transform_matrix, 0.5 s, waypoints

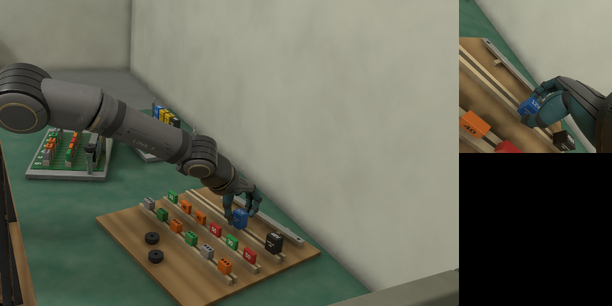R 690 -123 50, 15 3 -99, 97 20 15, 36, tips 12 15 105, 20 64 105, 5 64 106. Base. Camera 192 -911 590, 46 80 -39, 88 -46 11
matrix: -0.202 0.968 0.151 0.690 0.979 0.200 0.029 -0.123 -0.002 0.153 -0.988 0.050; gripper: 0.036; thumb: 0.012 0.015 0.105; index: 0.020 0.064 0.105; middle: 0.005 0.064 0.106
base: 0.000 0.000 0.000

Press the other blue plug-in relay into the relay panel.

matrix: -0.202 0.968 0.150 0.690 0.979 0.200 0.029 -0.123 -0.002 0.153 -0.988 0.049; gripper: 0.018; thumb: 0.012 0.024 0.105; index: 0.020 0.054 0.105; middle: 0.005 0.053 0.106
